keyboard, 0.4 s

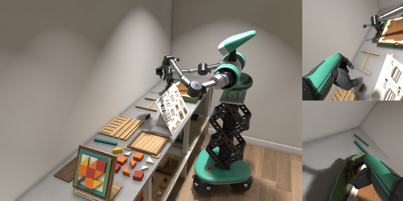R 181 1016 2471, 0 100 0, 22 0 97, 17, tips 14 30 124, 23 63 125, 6 61 125, -10 42 56, -22 42 51. L 94 739 1969, 0 100 0, 52 0 -86, 20, tips 15 -22 124, 15 -71 125, 6 -43 74, -10 -41 66, -21 -39 60. Base. Camera 1089, 0 43 90, 100 0 0

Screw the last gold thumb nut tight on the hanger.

R> d2 q12 z2 thumb -4 -12 3 index 0 5 1 middle 0 4 1 ring 0 -1 0 L> x1
